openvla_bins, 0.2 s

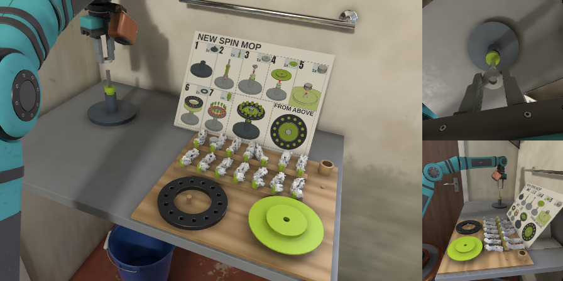R -313 -248 956, -7 83 56, 58 -42 70, 29. Camera 545, 7 -83 -56

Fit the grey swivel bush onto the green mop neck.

128 135 133 128 128 128 0
